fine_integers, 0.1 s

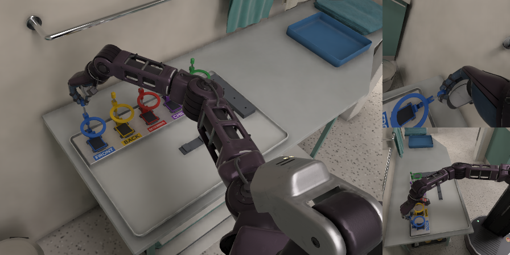R 542 -543 936, 3 1 -100, 97 -26 2, 6, tips 13 30 104, 20 48 105, 5 47 105, -8 35 47, -18 35 43. Base. Camera 185 149 1684, 3 -65 -76, -99 -12 7
54184,-54270,93639,24870,19079,491,559,1321,2954,10381,1971,4848,10515,541,4698,10506,-831,3488,4731,-1834,3461,4288,0,0,0

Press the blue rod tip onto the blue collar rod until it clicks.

54177,-54314,93456,24800,19198,359,0,1335,4554,9781,1771,3839,10114,461,3886,10088,-836,3521,4693,-1810,3484,4260,1,0,2
